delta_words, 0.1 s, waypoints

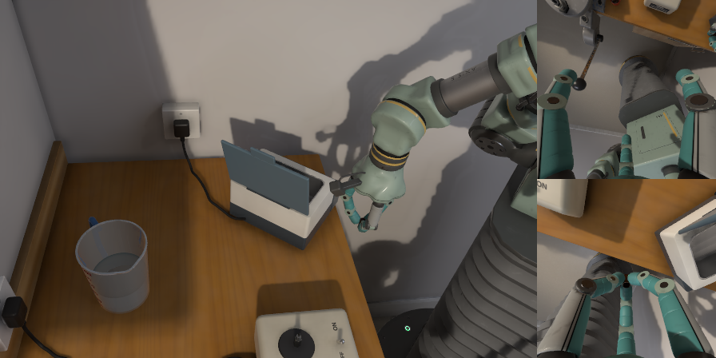R 217 633 571, -5 100 0, 4 0 100, 6, tips 0 -12 147, 10 5 146, -10 5 146. L 434 374 331, 0 100 0, -80 0 60, 142, tips 0 82 147, 71 -41 147, -71 -41 147. Camera 786, 5 69 73, 100 -7 0

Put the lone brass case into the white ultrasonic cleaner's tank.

R left 15 up 25 away 41 tipnear 1 cw 27 close 6t500505498i494496497m506496497 L right 0 tipaway 0
